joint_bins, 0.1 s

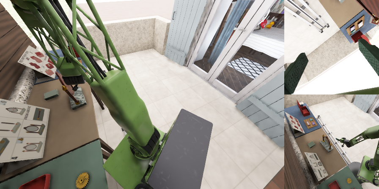R joints 0 20 143 -145 38 14, 686 -89 279, 70 -36 -61, 65 68 35, 104. Torso joints 661. Base. Camera -17 131 758, 36 -54 -76, -83 -56 0

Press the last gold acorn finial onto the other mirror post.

128 128 128 128 128 128 255 128 128 128 128
